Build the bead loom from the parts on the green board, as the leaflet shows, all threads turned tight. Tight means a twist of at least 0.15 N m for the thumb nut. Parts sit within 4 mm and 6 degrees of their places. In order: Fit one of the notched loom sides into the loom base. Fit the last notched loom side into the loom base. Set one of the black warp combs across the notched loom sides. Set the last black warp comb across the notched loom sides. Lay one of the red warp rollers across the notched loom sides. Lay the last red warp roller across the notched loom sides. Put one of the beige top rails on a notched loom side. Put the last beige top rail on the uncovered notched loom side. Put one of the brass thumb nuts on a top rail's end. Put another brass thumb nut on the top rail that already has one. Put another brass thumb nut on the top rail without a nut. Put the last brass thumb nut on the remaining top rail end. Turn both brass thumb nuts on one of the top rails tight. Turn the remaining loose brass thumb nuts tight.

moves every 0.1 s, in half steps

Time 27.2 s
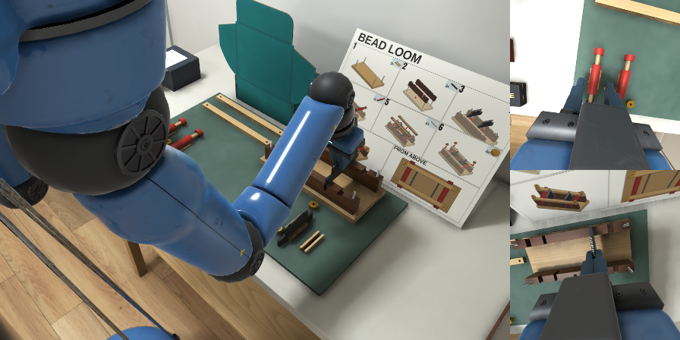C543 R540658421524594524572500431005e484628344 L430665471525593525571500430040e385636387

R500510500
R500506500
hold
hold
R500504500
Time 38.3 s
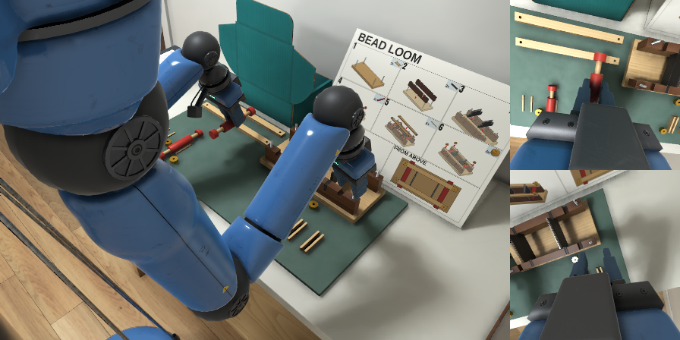C543 R542650394527594520558500419032e479633332 L483656458525594526572500430020e405633402

R550500408498510499500 L598474469
R549500410498512499500 L597472471
R549500413500512500500 L595474470500498500500
R545500419500512500500 L591484472
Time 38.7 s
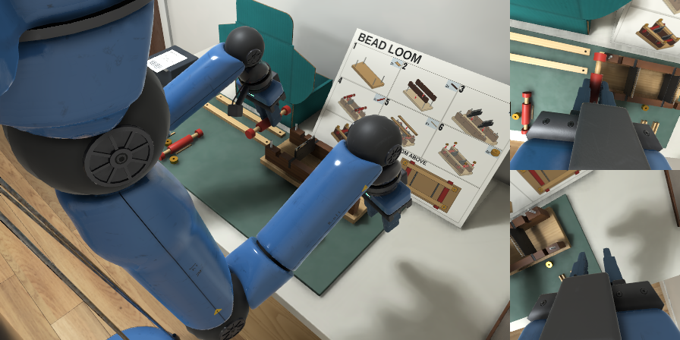C543 R552651376528594517552500415032e479634325 L502651452524594526572501431020e421627406

R538498429498510499500 L582500475
R527498449498506499500 L560528483
R516500470500504500500 L537550489
R506500487 L515548496
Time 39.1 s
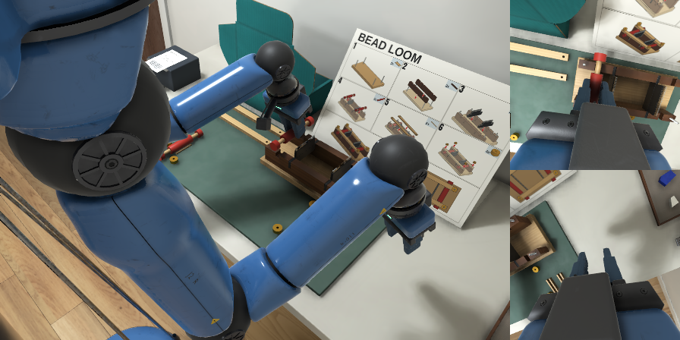C543 R558651364529594516547501412032e479634322 L517658448524594526572501431020e430623406

L501532498
L497516501
hold
hold
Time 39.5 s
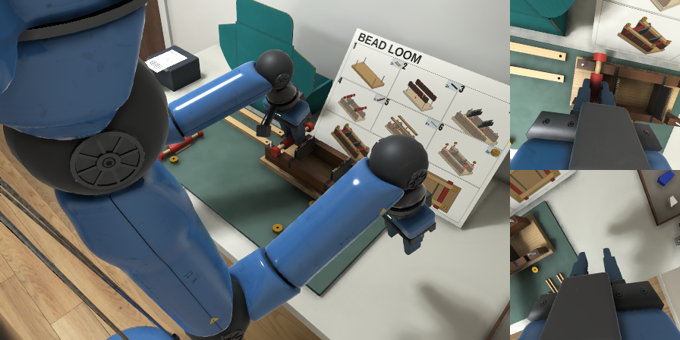C543 R558650364529594516547500412032e479634322 L516661448524594526572500431020e429623405

hold
hold
L498506499
L499512502
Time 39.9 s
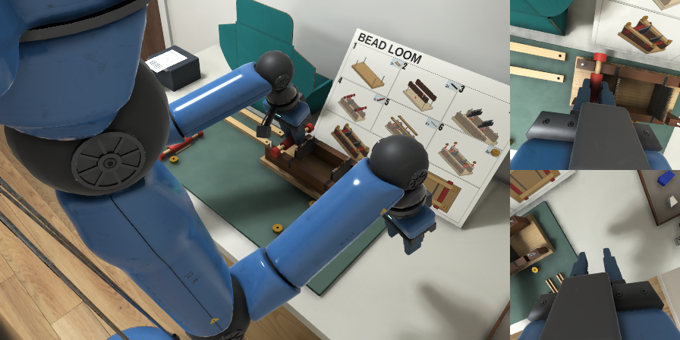C543 R558650364529594516547500412032e479634322 L516662448524594526572500431020e429623405

L499514502
L500510500
L501510498
L500512500
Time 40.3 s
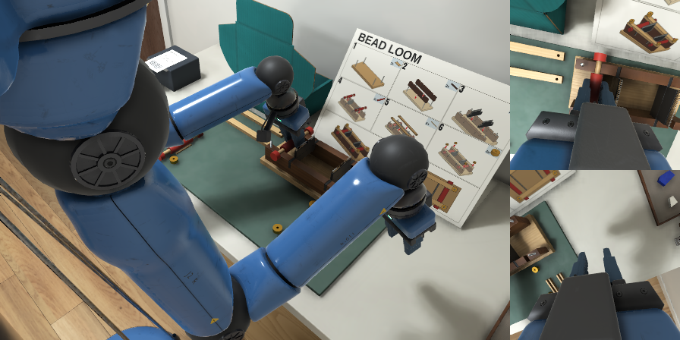C543 R558650364529594516547500412032e479634322 L517665448524594526572500431020e429623405

hold
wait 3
L498500499500500500511
hold
hold
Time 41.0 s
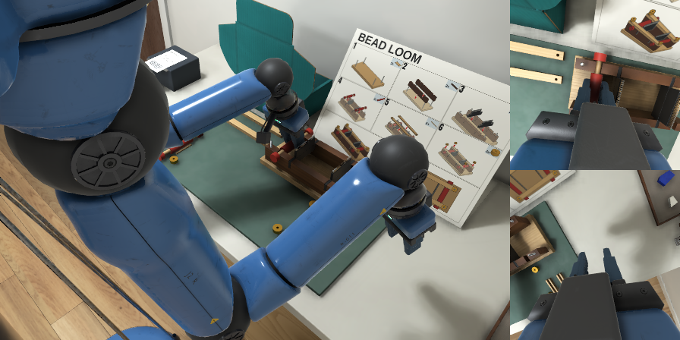C543 R558650364529594516547500412032e479634322 L516665448524594526572500431022e428624405

hold
hold
hold
L500498500
L498488496
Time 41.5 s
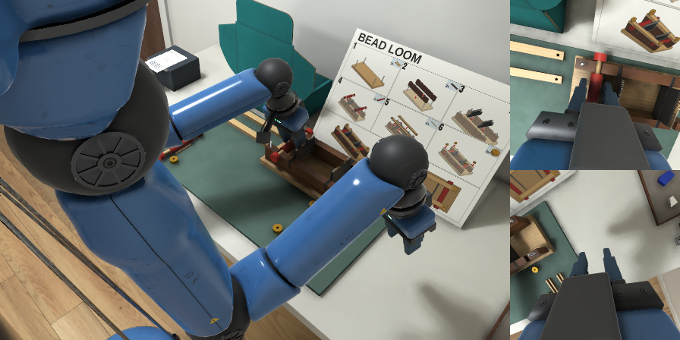C543 R558651364529594516547500412032e479634322 L516665448524594526572500431031e428624405

L493476493
L481458489
L465444488500500500509
L442446493
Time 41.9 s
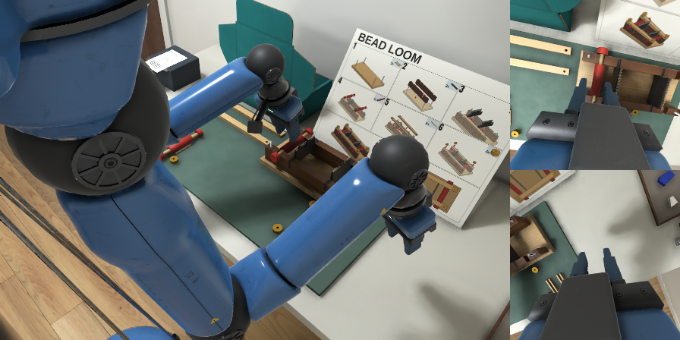C543 R558651364529594516547500412032e479634322 L511655446525593526572500431031e426625404

L422460501
L408484511
L401504518500500500500
L401514522
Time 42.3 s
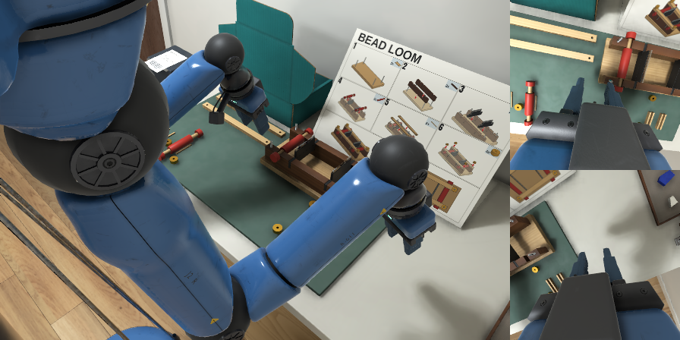C543 R558651364529594516547500412032e479634322 L490653449525593526572500431040e413631402

L402516521
L403516522
L403516522500502500500
L403516522
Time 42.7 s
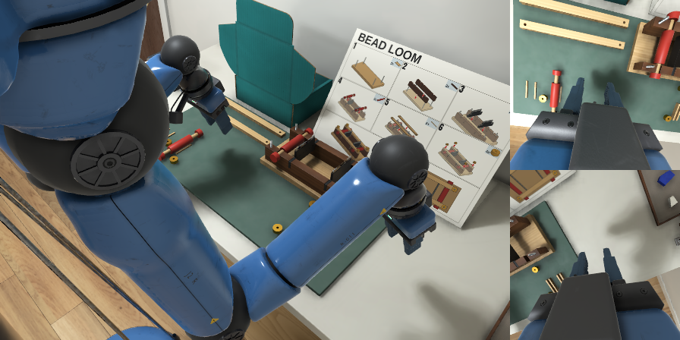C543 R558650364529594516547500412032e479634322 L469656453526593525571499430040e397635397

L403516522
L405516520
L410516519
L429520520
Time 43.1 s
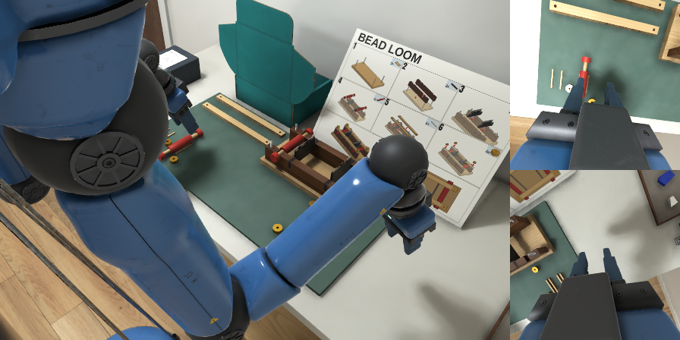C543 R558650364529594516547500412032e479634322 L449660458526593525571499430040e386636389

L450526517
L475528512
L496524509
L502514504
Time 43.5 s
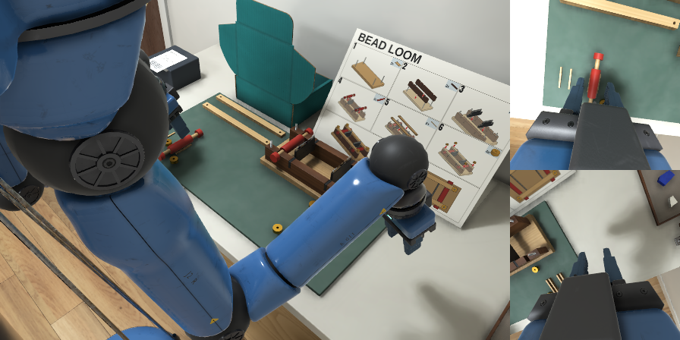C543 R558650364529594516547500412032e479634322 L444665460526593525571499430040e383636385

hold
hold
hold
hold
L503508502
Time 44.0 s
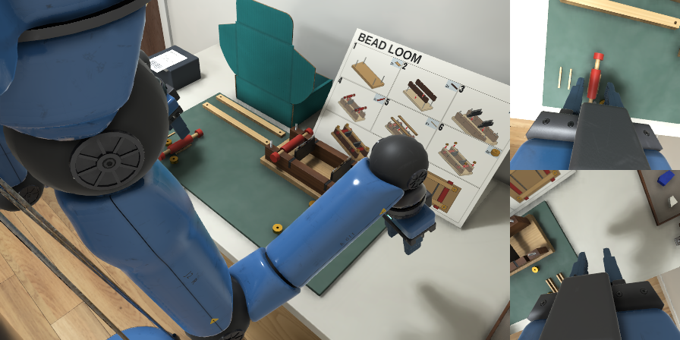C543 R558650364529594516547500412032e479634322 L444665460526593525571500430040e383636385

L506520506502500501500
L509534511
L514544512
L512538511
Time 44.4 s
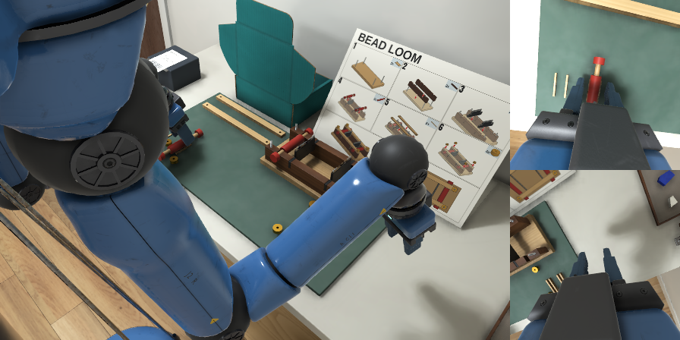C543 R558650364529594516547500412032e479634322 L447674463525593526571500430040e384636386

L507524507
L503512502
hold
L498500499
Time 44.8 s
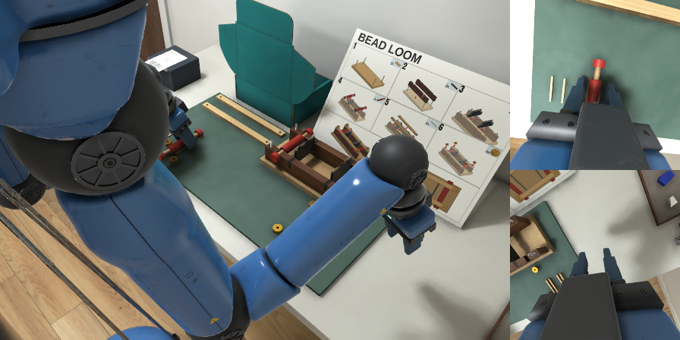C543 R558650364529594516547500412032e479634322 L447676463525593526571500430040e384636386

L498498499500500500460
hold
L500500500
hold
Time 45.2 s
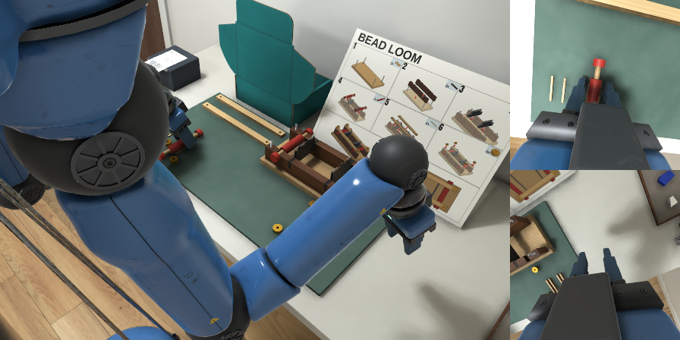C543 R558650364529594516547500412032e479634322 L447676463525593526571500430029e384636386

hold
hold
hold
hold
L500486500
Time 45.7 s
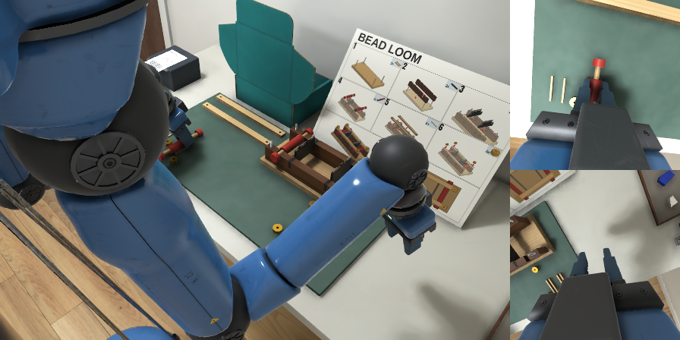C543 R558650364529594516547500412032e479634322 L447676463525593526571500430020e384636386

L503470499
L519450493
L537438484
L562446472
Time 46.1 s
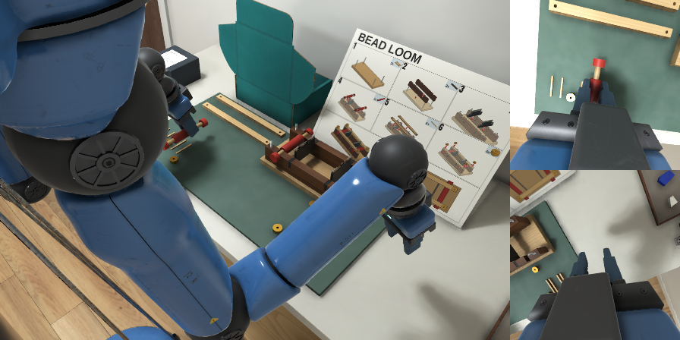C543 R558650364529594516547500412032e479634322 L453664461525593526571501430020e386636389

L586462462
L598472458
L598476458
L598478458
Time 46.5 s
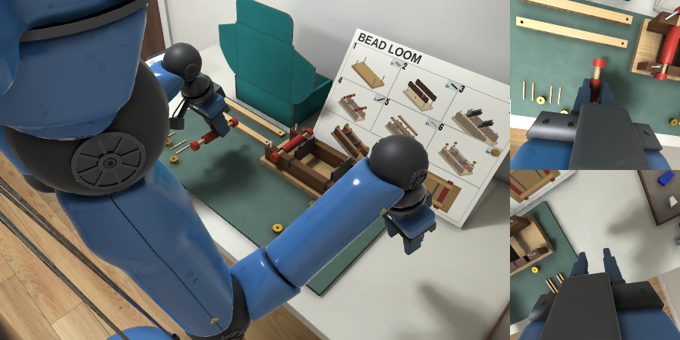C543 R558650364529594516547500412032e479634322 L472659453525593526571501430020e396635396

L599478456
L599476456
L598476458
L598476458
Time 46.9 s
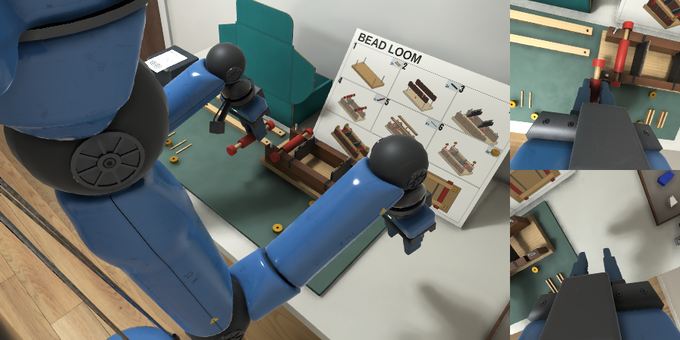C543 R558650364529594516547500412032e479634322 L496654442524593526571501430020e412631400

L598476458
L597476457
L597476457
L598476458
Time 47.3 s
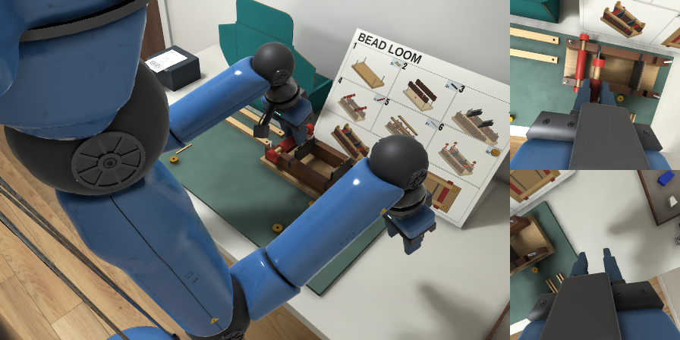C543 R558650364529594516547500412032e479634322 L518649433525593526571501430020e429624400

L598476458
L598478458
L597484457499498497500
L590504459
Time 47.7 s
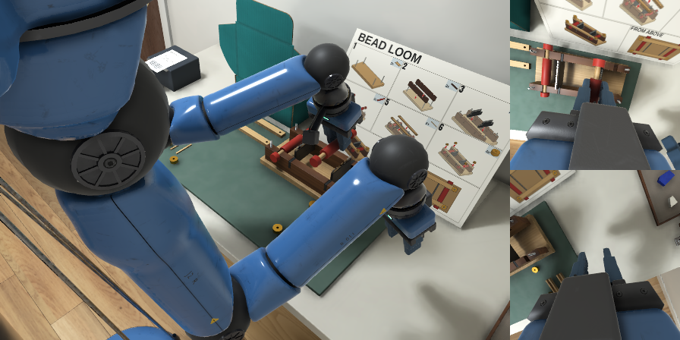C543 R558650364529594516547500412032e479634322 L537645424525593526572501431020e447612398

L578528466
L553556478
L529574488
L511564498
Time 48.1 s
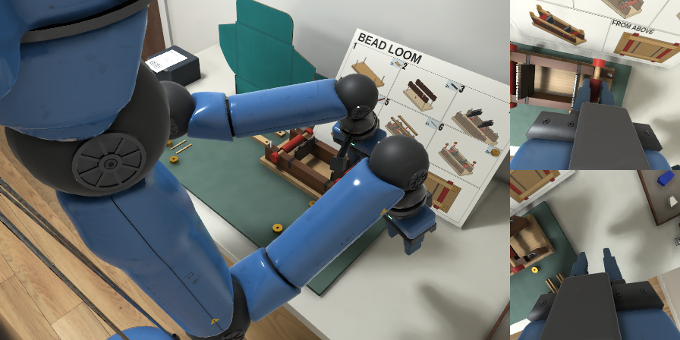C543 R558651364529594516547500412032e479634322 L550658418525593526572501431020e456603395

L502540501
L497520501500500500500
hold
hold
hold
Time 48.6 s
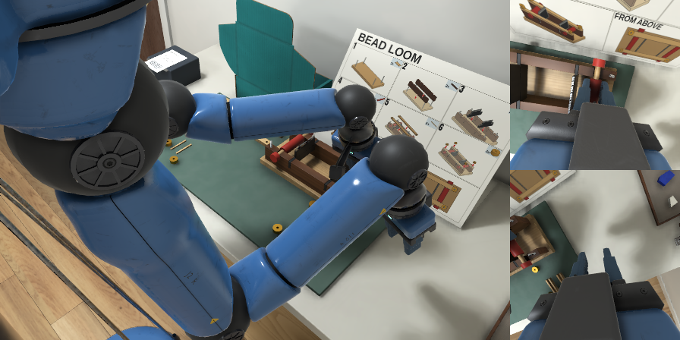C543 R558650364529594516547500412032e479634322 L550661418525593526572500431020e456602395

hold
L499506502
L498512499
L498512499
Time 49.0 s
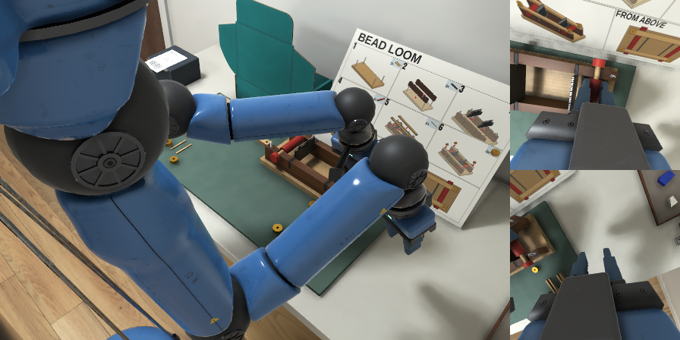C543 R558650364529594516547500412032e479634322 L550663418525593526572500431020e456602395

L498510499
L500512500
L500512500
L500506500
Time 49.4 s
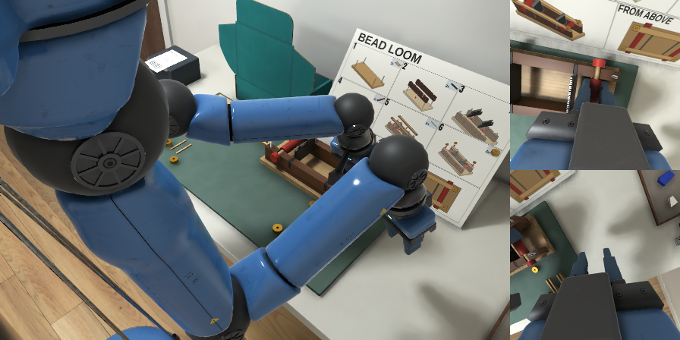C543 R558650364529594516547500412032e479634322 L550665418525593526572500431020e456602395

hold
hold
L500500500500500500511
hold
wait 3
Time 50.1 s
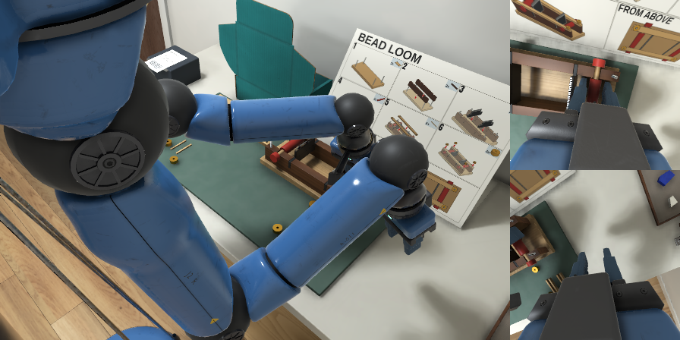C543 R558651364529594516547500412032e479634322 L550666418525593526572500431031e457602395

hold
L500492500
L498480499
L493460503500502500500
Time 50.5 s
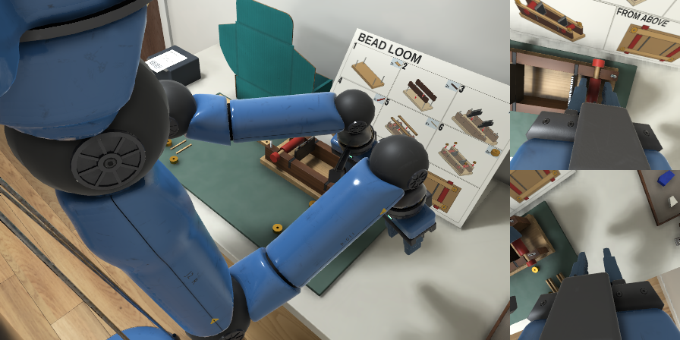C543 R558651364529594516547500412032e479634322 L550663418525593526572500431031e456602395

L488436511499508502500
L474434524498514503500
L459452540498522506500
L445478550497530508500
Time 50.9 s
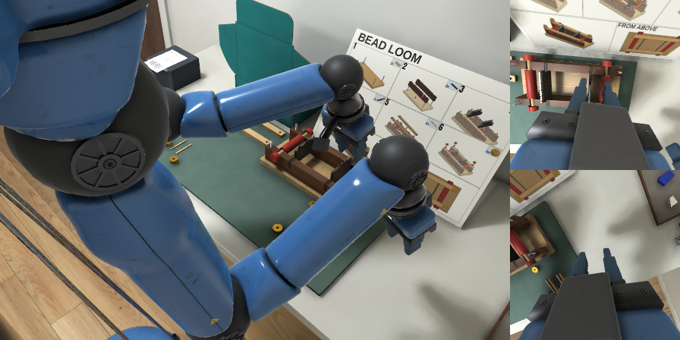C543 R558650364529594516547500412032e479634322 L543651425525594522562501421031e451607398

L439494558497534508500
L437504559498536506500
L437506559498536506500
L438506557497534505500
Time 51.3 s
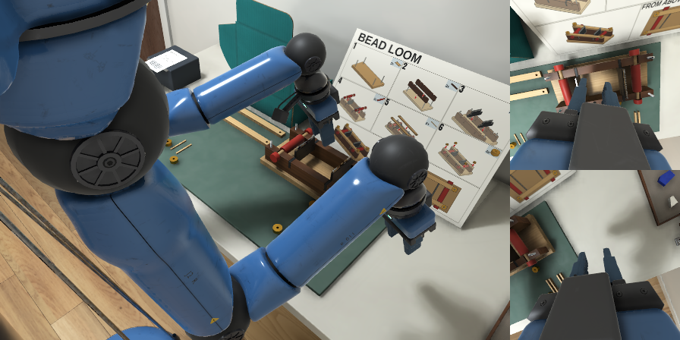C543 R558650364529594516547500412032e479634322 L529651438526596513538502408031e442615406

L438506557497534505500
L436506556498536503500
L436506556498536503500
L438506557497536501500
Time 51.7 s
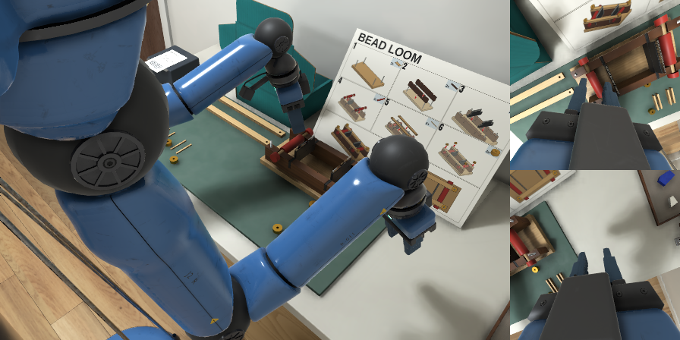C543 R558650364529594516547500412032e479634322 L515653450526596503512500401031e433619412

L438504557497536501500
L437506559497536501500
L438506557498536499500
L438506557498536499500
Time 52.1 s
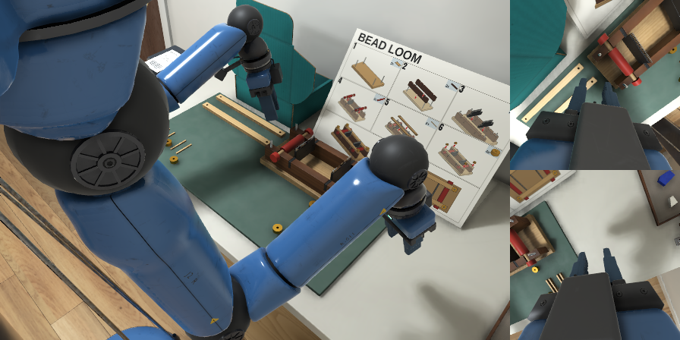C543 R558650364529594516547500412032e479634322 L501654463527596494484498401031e426621419

L438504557498536499500
L438504557498536496500
L438504557498536496500
L437504559498536496500
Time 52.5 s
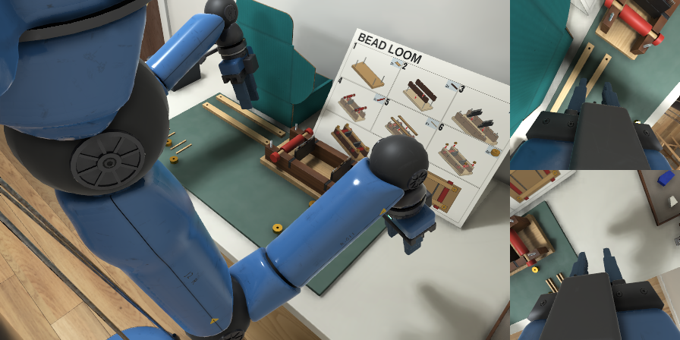C543 R558650364529594516547500412032e479634322 L488655475526595485458497409031e421620426

L437504559497536493500
L437506554497534493500
L440506554498532492500
L447518546499528494500
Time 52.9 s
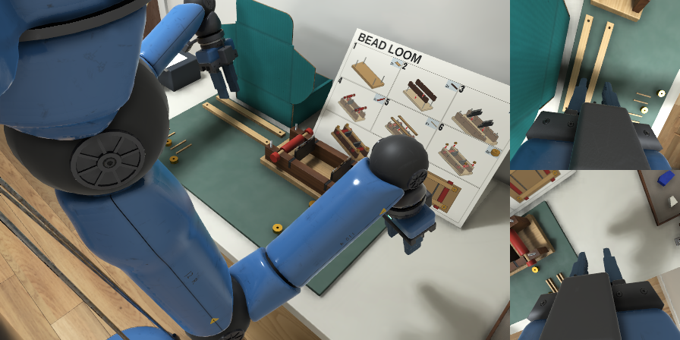C543 R558650364529594516547500412032e479634322 L474657488527593476436499423031e416617435

L461540536499522494500
L478548522499514497500
L490540508
L496524502
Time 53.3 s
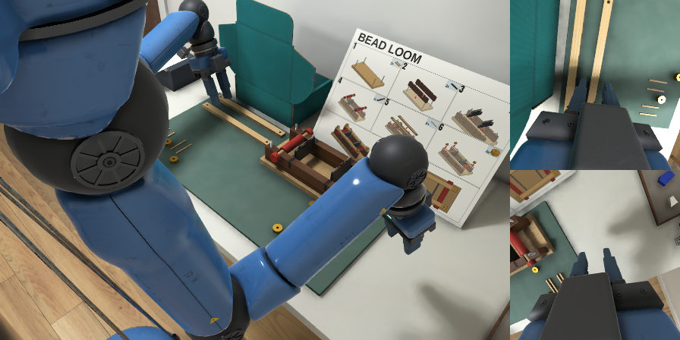C543 R558650364529594516547500412032e479634322 L470666492526593473430499429031e414615438

L500510500
L500502500501500498500
hold
hold
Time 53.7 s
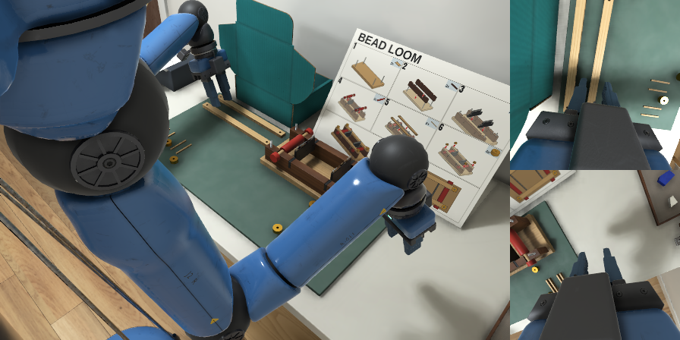C543 R558650364529594516547500412032e479634322 L470667492527593473430500429031e414616438

hold
L504502493
L512508486
L523516477
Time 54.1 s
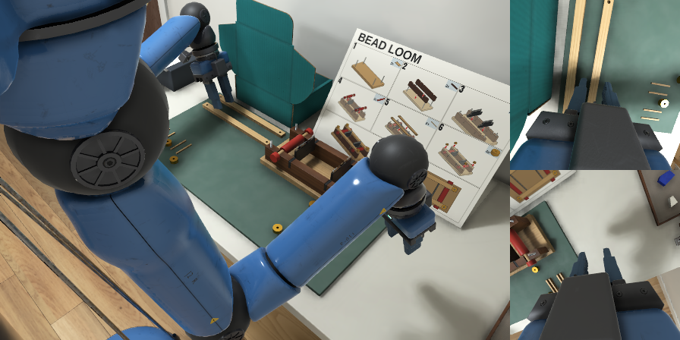C543 R558650364529594516547500412032e479634322 L471668490527593474430500429031e414616437

L531524468
L532532466
L527534470
L518530481
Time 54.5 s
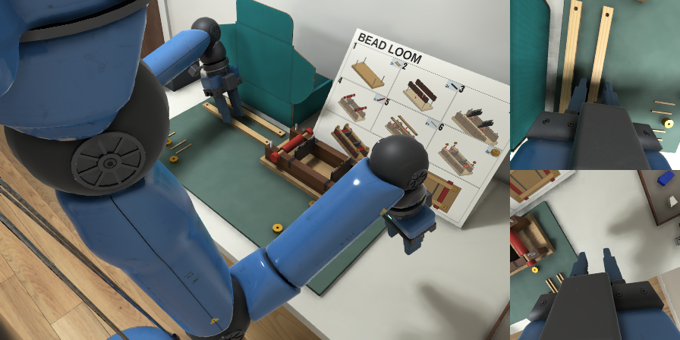C543 R558651364529594516547500412032e479634322 L478675483527593473430500429031e416618433

L508520491
L502510497
hold
hold
L500498500500500500469
